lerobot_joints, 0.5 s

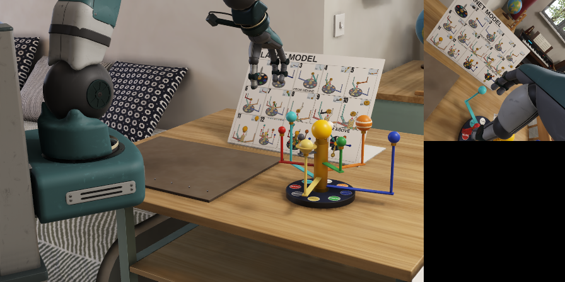R joints -23 14 113 16 0, 546 224 1087, 0 0 -100, 92 39 0, 75, tips 15 2 124, 24 92 125, 7 92 126. Torso joints 677. Base. Camera -169 -1032 1372, 40 87 -29, 91 -42 -3
{"j1.pos": -23.1, "j2.pos": 13.9, "j3.pos": 113.5, "j4.pos": 15.8, "j5.pos": -0.1, "grip.pos": 78, "thumb_x.pos": 15.4, "thumb_y.pos": 1.8, "thumb_z.pos": 124.3, "index_x.pos": 23.8, "index_y.pos": 91.9, "index_z.pos": 125.3, "middle_x.pos": 6.6, "middle_y.pos": 92.2, "middle_z.pos": 125.6, "t1.pos": 676.9, "forward.pos": 0.0, "left.pos": 0.0, "turn_left.pos": 0.0}

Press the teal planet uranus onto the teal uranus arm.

{"done": true}
